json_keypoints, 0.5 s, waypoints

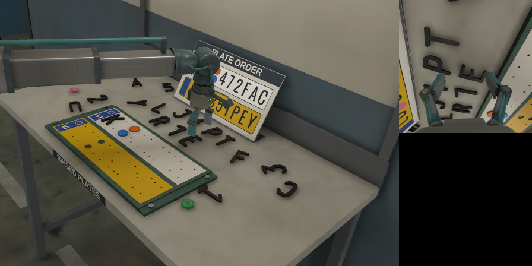R 819 -345 43, 0 0 -100, -97 -26 0, 83. Camera -6 -1157 710, 61 60 -51, 73 -68 7
{"arm": {"points": [818.8, -345.4, 162.8, 868.9, -331.9, 42.9, 769.0, -358.3, 42.7]}}

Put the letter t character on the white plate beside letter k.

{"arm": {"points": [880.2, -399.6, 150.0, 932.0, -400.1, 30.0, 828.6, -400.2, 29.9]}}
